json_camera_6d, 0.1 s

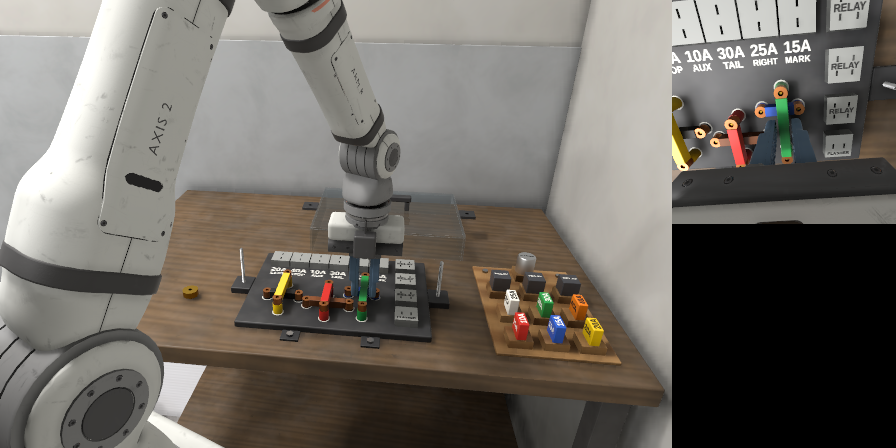R 44 101 760, -1 90 43, 99 6 -9, 17. Base. Camera 458, 1 -90 -43
{"arm": {"position": [0.044, 0.101, 0.760], "rotation": [0.111, -0.426, 0.898, 0.994, 0.059, -0.095], "gripper": 0.017}, "base": [0.000, 0.000, 0.000]}

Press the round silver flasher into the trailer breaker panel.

{"arm": {"position": [0.045, 0.096, 0.758], "rotation": [0.111, -0.425, 0.899, 0.994, 0.059, -0.095], "gripper": 0.026}, "base": [0.000, 0.000, 0.000]}
